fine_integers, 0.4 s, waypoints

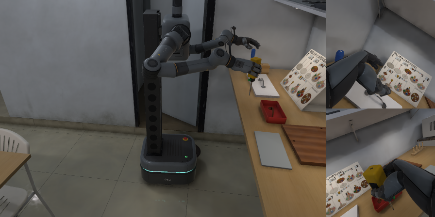R 469 -383 267, 71 51 -49, 61 -79 7, 36, tips 23 19 124, 26 71 125, 6 70 124, -14 68 121. L 601 114 260, 50 -78 -37, -84 -54 0, 68, tips 17 -4 124, 27 -89 125, 6 -89 125, -13 -40 66. Base. Camera 48 -1632 702, -5 88 -48, 100 5 -1
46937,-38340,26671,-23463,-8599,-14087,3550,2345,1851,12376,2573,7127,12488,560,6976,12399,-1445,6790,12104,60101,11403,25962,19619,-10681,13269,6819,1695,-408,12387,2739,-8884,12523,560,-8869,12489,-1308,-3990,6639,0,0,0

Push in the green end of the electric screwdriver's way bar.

47983,-36427,26878,-23494,-8598,-14051,2121,2493,4870,11469,2471,5389,12027,560,6093,12094,-1450,6450,12012,60833,10276,25397,19708,-10668,13223,6824,1706,-416,12390,2699,-8906,12521,560,-8885,12491,-1329,-3987,6564,-24,0,6
